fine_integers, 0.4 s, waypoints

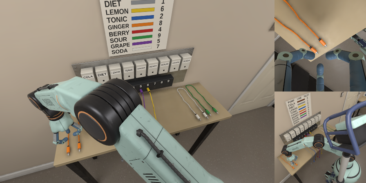R 428 417 929, -9 -1 -100, -91 -40 9, 29, tips 0 -23 133, 20 11 132, -19 11 133. Base. Camera 52 187 1515, 69 -20 -69, -28 -96 0
42818,41653,92920,25739,-16924,-1086,2925,0,-2275,13277,1975,1131,13239,-1948,1097,13284,0,0,0

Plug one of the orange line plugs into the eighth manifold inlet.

44412,41238,85173,26365,-16911,-103,2961,0,-2324,13288,2011,1205,13267,-1974,1119,13309,-1,-1,0
